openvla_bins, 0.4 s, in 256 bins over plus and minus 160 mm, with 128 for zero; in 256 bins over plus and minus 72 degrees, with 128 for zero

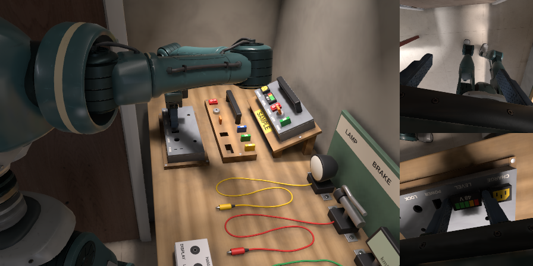R -83 -48 1027, -2 79 62, -16 -61 77, 53. L -562 -211 827, -2 79 61, 99 10 -10, 110. Base. Camera 650, 2 -79 -61

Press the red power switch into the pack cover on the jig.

137 108 124 128 136 134 122 128 128 128 128 128 128 255 128 128 128
